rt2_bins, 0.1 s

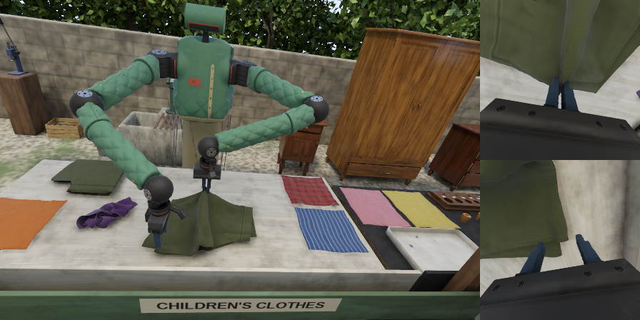R 933 -88 878, 0 0 -100, 100 -8 0, 60. L 710 58 924, 0 0 -100, 1 -100 0, 7. Base. Camera 1568 56 1565, -86 13 -48, 8 99 12

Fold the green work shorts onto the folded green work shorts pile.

0 128 128 128 128 128 128 116 128 128 128 128 128 128 238 128 128 128
